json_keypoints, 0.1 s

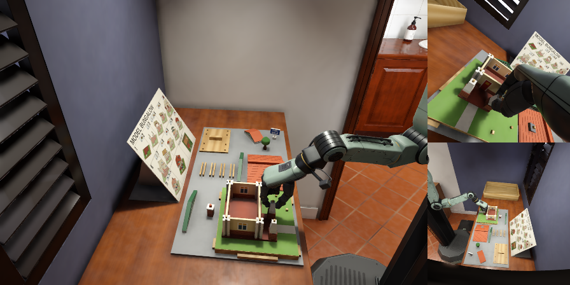R 465 215 103, 3 1 -100, 99 15 3, 2, tips 20 43 148, 21 73 150, 8 54 75, -14 52 67. Base. Camera 419 915 809, 27 -78 -57, -95 -32 -1
{"arm": {"points": [460.6, 213.7, 223.1, 453.9, 213.0, 102.8, 475.4, 216.2, 103.6], "thumb": [20.1, 42.6, 148.5], "index": [21.1, 73.1, 149.7], "middle": [8.3, 53.8, 75.4], "ring": [-14.2, 52.1, 67.4]}, "base": [0.0, 0.0, 0.000]}

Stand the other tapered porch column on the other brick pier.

{"arm": {"points": [460.6, 213.7, 222.4, 454.8, 213.2, 102.1, 474.6, 216.2, 102.8], "thumb": [21.1, 49.6, 146.5], "index": [22.1, 66.0, 147.7], "middle": [8.3, 53.8, 75.3], "ring": [-14.3, 52.2, 67.5]}, "base": [0.1, 0.0, 0.000]}
